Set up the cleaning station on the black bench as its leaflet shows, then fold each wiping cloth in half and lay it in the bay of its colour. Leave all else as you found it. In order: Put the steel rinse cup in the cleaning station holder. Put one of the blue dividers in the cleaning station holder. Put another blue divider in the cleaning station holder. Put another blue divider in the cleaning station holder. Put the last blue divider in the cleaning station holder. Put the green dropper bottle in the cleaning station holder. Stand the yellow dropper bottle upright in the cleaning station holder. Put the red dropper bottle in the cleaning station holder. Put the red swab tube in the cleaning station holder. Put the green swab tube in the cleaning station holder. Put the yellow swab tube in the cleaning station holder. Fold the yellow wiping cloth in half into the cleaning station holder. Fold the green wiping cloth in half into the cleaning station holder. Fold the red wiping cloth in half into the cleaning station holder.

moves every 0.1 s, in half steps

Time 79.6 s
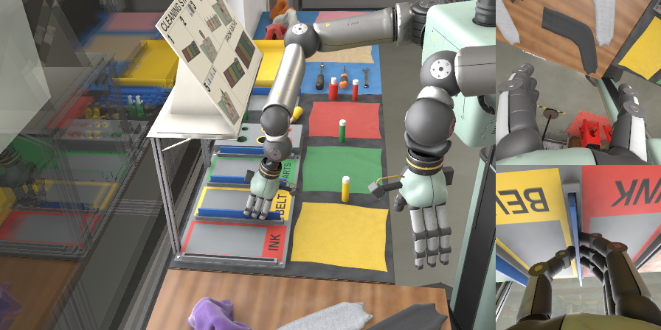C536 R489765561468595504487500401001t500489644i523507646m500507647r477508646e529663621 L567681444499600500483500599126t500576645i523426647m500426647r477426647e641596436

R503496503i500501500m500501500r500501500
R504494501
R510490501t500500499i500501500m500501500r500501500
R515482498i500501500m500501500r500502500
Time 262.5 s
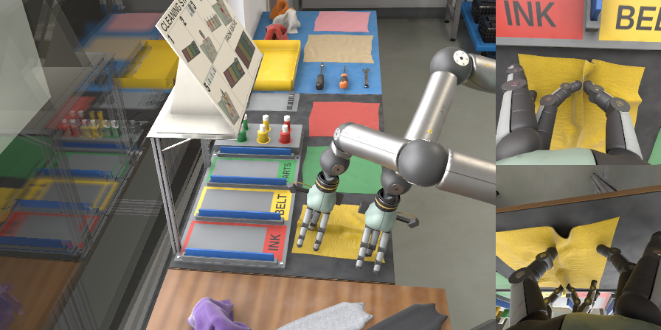C536 R565771532478597511480507402062t500457645i523603629m500537646r477603629e620667576 L528769550475597505520500598000t500516646i523413641m500498647r477422645e581675486

R503502497m500511500
Rm500511500
Rm500511500
hold
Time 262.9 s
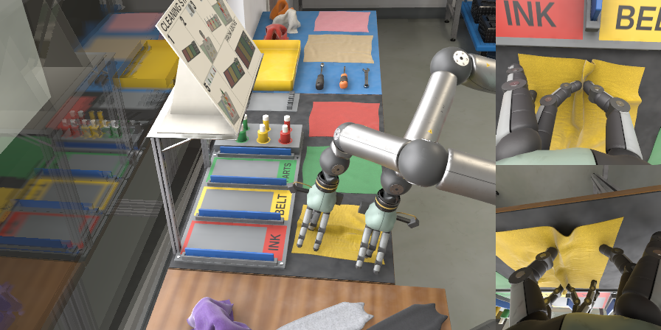C536 R565771532478597511480507402067t500457645i523603629m500541646r477603629e620667576 L528769550475597505520500598000t500516646i523413641m500498647r477422645e581675486

Re501496490
Re505486483
Re509480478
R502498499
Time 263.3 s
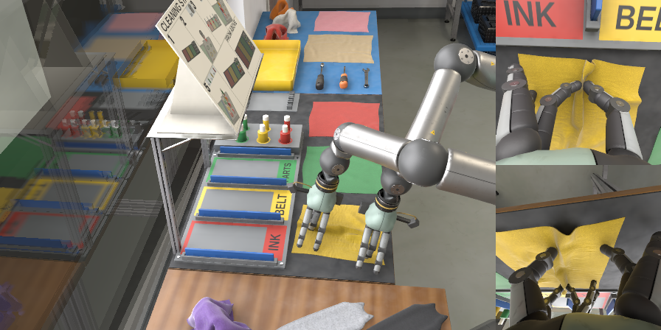C536 R565771532478597511480507402068t500457645i523603629m500543646r477603629e621664574 L528769550475597505520500598000t500516646i523413641m500498647r477422645e581675486

R504490499m500507501
R503482503t500502500m500498501
R505476516498498499500t500508499i500498502m500484499r500497503e499498529
R511478533496496501500t500514498i500495504m500473496r500494505e499502558 Lt500488495m500515492
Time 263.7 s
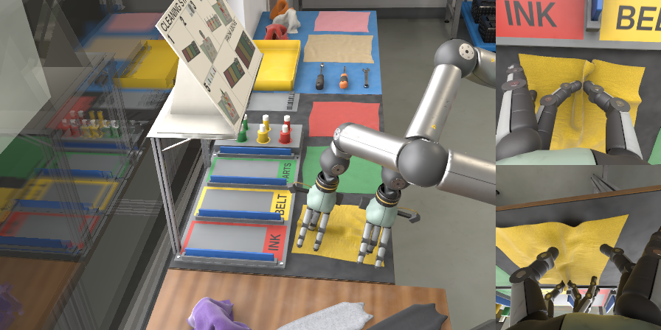C536 R565768534478597510481506402059t500461645i523602630m500538646r477602630e622662576 L528769550475597505520500598000t500516646i523413641m500498647r477423645e581675486

R514488557493494502500t500498500i500500499m500502500r500501500 Lt500489496m500514493
R514500565493494502500i500502498m500508501
R511508552496496501500t500498500m500505501 Lt500488495m500515492
R509512532498496499500t500499500m500501500 Lt500489496m500514493
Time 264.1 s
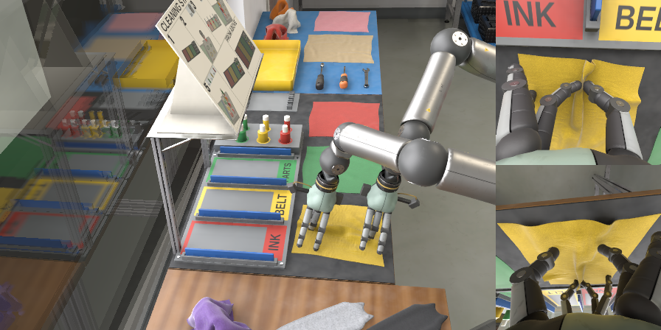C536 R568768545477597505485502401060t500460645i523603629m500538647r477602629e623661592 L528769550475597505520500598000t500516646i523413641m500498647r477422645e581675486

R504508514500498500500t500497500m500503500
Rt500497500
hold
Rm500501500
R502500499
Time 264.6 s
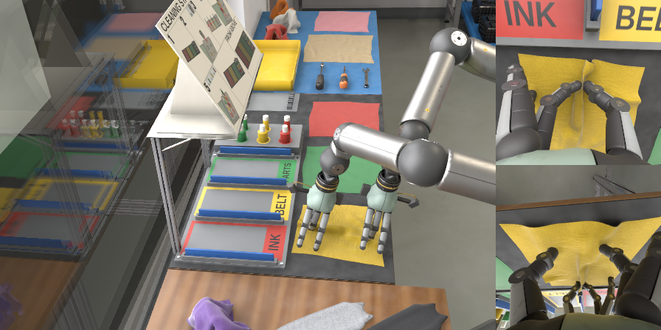C536 R568769546477597505485502401065t500458645i523603629m500541647r477603629e623662594 L528769550475597505520500598000t500516646i523413641m500498647r477422645e581675486

R500504494
R499510489
R500514492
R501514496
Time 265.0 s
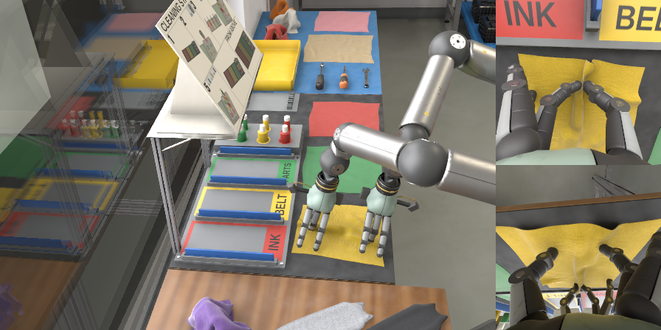C536 R568771544477597505485502401065t500458645i523603629m500541647r477603629e622664592 L528769550475597505520500598000t500516646i523413641m500498647r477422645e581675486

R502512499
R502510501
R501508502
R501506502
R501504502m500502501
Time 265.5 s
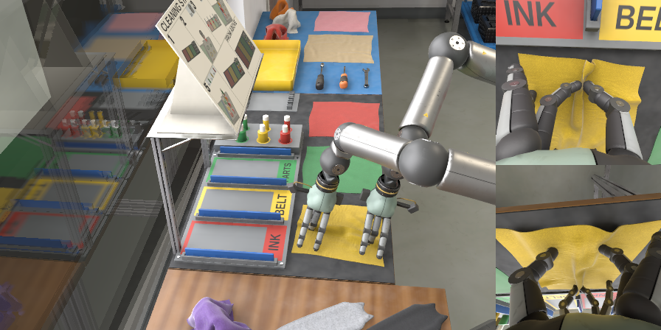C536 R567772544476597504485501401064t500458645i523603629m500540646r477603629e622664592 L529769550475597505520500598000t500516646i523413641m500498647r477422645e581675486

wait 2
Rt500499501
Rm500503502
hold
Rt500498500
Rt500499500
R502506501t500502500m500498501
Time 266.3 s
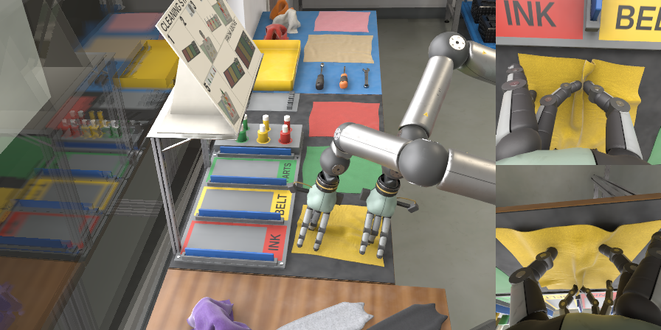C536 R568772544476597504486501401066t500457645i523603629m500540647r477603629e622664593 L529769550475597505520500598000t500516646i523413641m500498647r477422645e581675486

Rt500504500m500495500
R502504501t500505500
Rm500495500
Rt500505500
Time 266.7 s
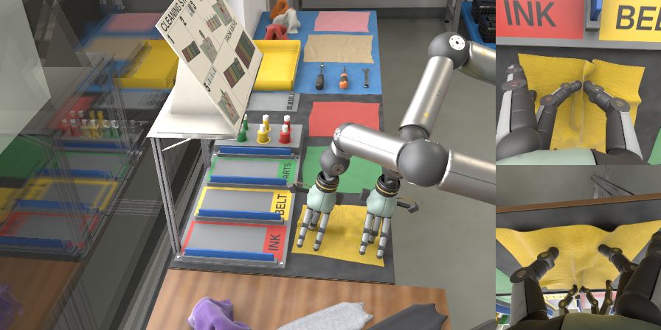C536 R567772544476597504486501401062t500460645i523603629m500539647r477603629e622664592 L529769550475597505520500598000t500516646i523413641m500498647r477422645e581675486

Rt500505500m500495500
hold
Rt500505499
Rt500505499
Rt500505500m500499500
R503506505t500505500
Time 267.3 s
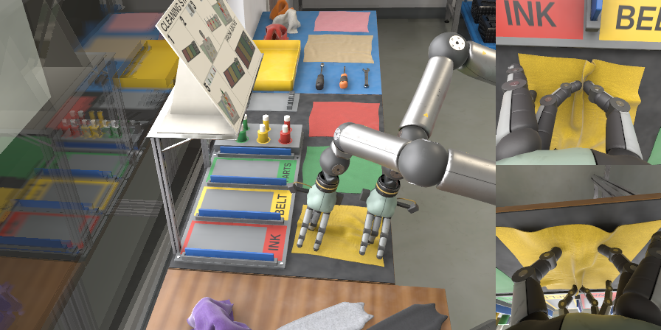C536 R567772544476597504486501401057t500464645i523603629m500539646r477603629e622664592 L528769550475597505520500598000t500516646i523413641m500498647r477422645e581675486

Rt500505500
Rt500505500m500499500
R502504501t500505500m500499500
Rt500505500m500499500
Rt500505500m500500501
Rt500506500
hold
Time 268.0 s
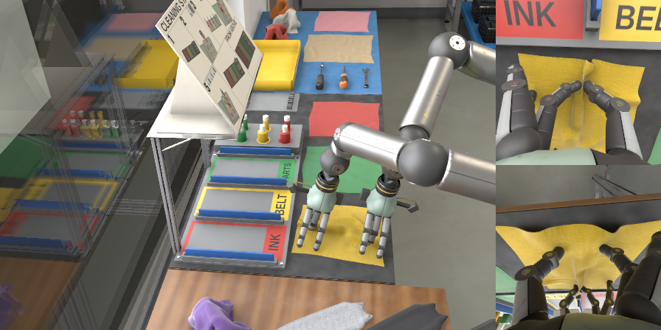C536 R568772544476597505485502401055t500469645i523603629m500541646r477603629e622664592 L529769550475597505520500598000t500516646i523413641m500498647r477422645e581675486

Rt500506499
Rt500506499
Rt500506499
R502504501t500505500
Rt500505500
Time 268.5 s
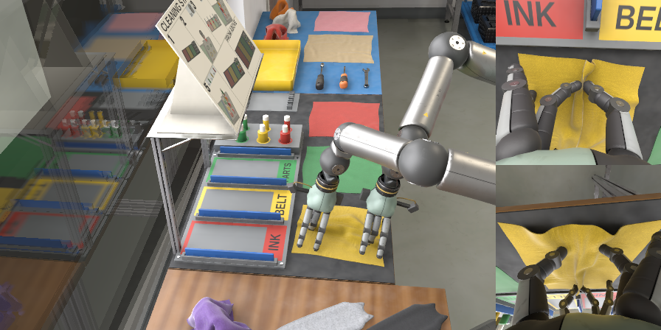C536 R568772544476597505486501401049t500474645i523603629m500541647r477603629e622664592 L529769550475597505520500598000t500516646i523413641m500498647r477422645e581675486

Rt500505500
Rt500506500
hold
Rt500506500
Rt500507499
Rt500507499m500500499
Rt500508499
hold
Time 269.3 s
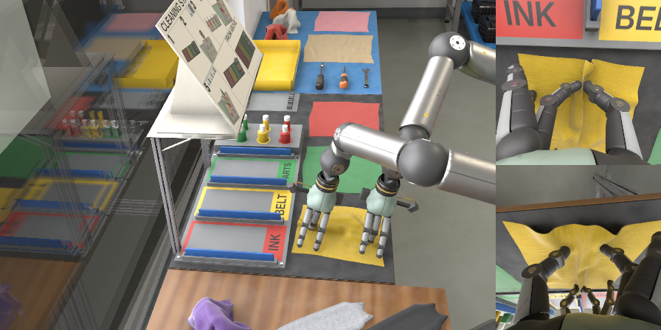C536 R568772545477597506485502401046t500478646i523603629m500542646r477603629e622664592 L529769550475597505520500598000t500516646i523413641m500498647r477422645e581675486

R501504496t500507499
Rt500507499
Rt500507499
Rt500507499
Rt500507499
Rt500507499
Rt500507499
Rt500507499
Rt500507499m500500501
Rt500507499
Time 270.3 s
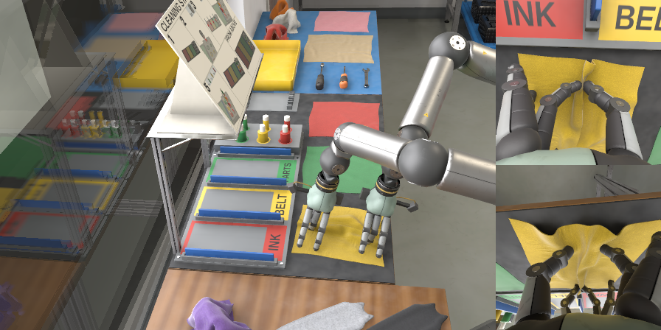C536 R567772545476597506485503401041t500484646i523603629m500542646r477603629e622664592 L529769550475597505520500598000t500516646i523413641m500498647r477422645e581675486

Rt500508499
R502504492
Rt500508499
R504504495t500508499
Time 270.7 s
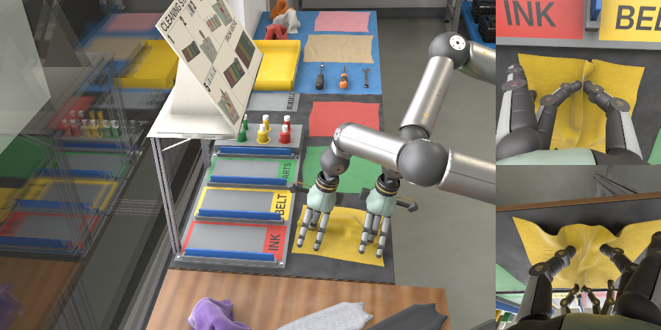C536 R567772545476597506485503401037t500487646i523603629m500542647r477603629e622664592 L529769550475597505520500598000t500516646i523413641m500498647r477422645e581675486

Rt500508499
Rt500509499
Rt500509499
Rt500505498m500498500
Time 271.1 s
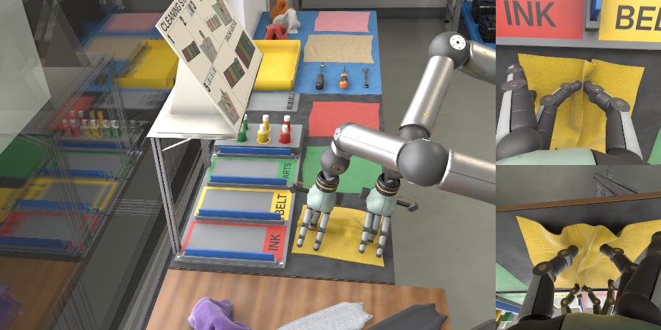C536 R568771545476597506485503401033t500491647i523603629m500542647r477603629e622664592 L529769550475597505520500598000t500516646i523413641m500498647r477422645e581675486

R502504494t500511494i500497503m500486498r500497503
Rt500517491i500494505m500476495r500494505
R503502497t500519490i500494505m500473493r500494505
Rt500515493i500494505m500480495r500494505 Lt500488495m500515492
